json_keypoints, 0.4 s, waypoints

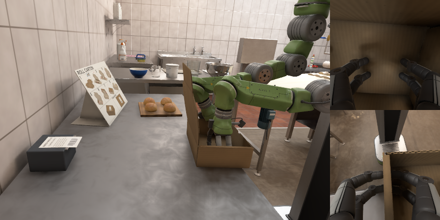R 448 -130 -3, -53 6 -84, 12 99 -1, 6, tips 18 -8 127, 18 14 128, -18 15 128, -18 -6 132. L 529 45 -6, 1 -1 -100, 6 100 -1, 68, tips 19 41 142, 18 -43 142, -18 -41 143, -18 41 142. Base. Camera 846 730 404, -14 -93 -33, -99 13 5
{"right": {"points": [511.9, -137.4, 98.6, 446.4, -143.3, -2.6, 449.5, -117.1, -2.7], "thumb": [18.1, -8.0, 127.2], "index": [18.4, 14.3, 128.3], "middle": [-18.4, 14.9, 128.5], "ring": [-18.4, -5.7, 132.1]}, "left": {"points": [527.4, 46.0, 113.6, 531.2, 89.0, -6.7, 526.0, 1.5, -6.2], "thumb": [18.6, 40.7, 142.4], "index": [18.4, -43.0, 142.5], "middle": [-18.4, -40.8, 142.7], "ring": [-18.4, 41.3, 142.4]}, "base": [0.0, 0.0, 0.000]}

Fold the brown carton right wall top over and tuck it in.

{"right": {"points": [512.6, -137.7, 98.1, 447.6, -140.5, -3.2, 450.0, -120.6, -3.3], "thumb": [18.1, -7.7, 127.0], "index": [18.4, 8.4, 125.1], "middle": [-18.4, 8.1, 125.6], "ring": [-18.4, 10.2, 122.6]}, "left": {"points": [525.9, 46.3, 103.7, 528.7, 88.6, -16.2, 523.5, 4.2, -16.3], "thumb": [18.6, 41.5, 142.5], "index": [18.4, -38.9, 143.7], "middle": [-18.4, -40.0, 142.8], "ring": [-18.4, 37.5, 142.7]}, "base": [0.0, 0.1, 0.000]}
